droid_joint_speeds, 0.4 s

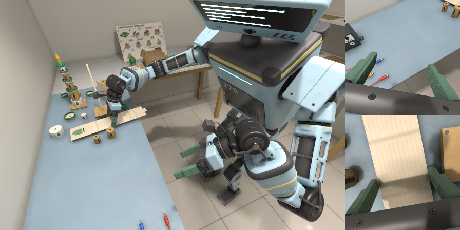R joints 83 42 -45 84 -130 84 28, 646 -340 25, 34 -1 -94, -2 -100 0, 89. L joints 61 30 -17 133 41 -87 -8, 534 168 189, 71 -42 -56, -66 -68 -32, 89. Torso joints 340. Base. Camera 705 402 626, -39 -65 -65, -86 51 0

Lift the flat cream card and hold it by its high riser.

[0.19, 0.03, 0.05, 0.09, 0.10, 0.26, 0.02, 0.22, 0.00, 0.00, 0.00, 0.00, 0.00, 0.00, 0.00, 0.19, 0.000, 0.000, 0.000, 0.000]
